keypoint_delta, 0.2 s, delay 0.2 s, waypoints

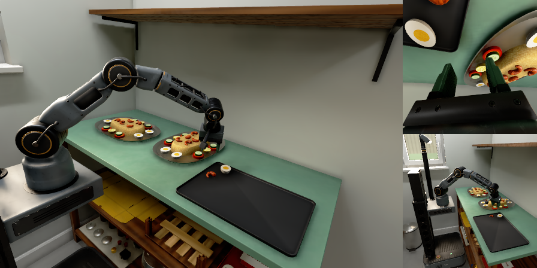R 72 401 854, 4 95 31, -99 -1 15, 53. Base. Camera 495, 3 38 93, 100 -8 0

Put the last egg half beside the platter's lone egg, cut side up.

R562531454505498498507498506 B500500500
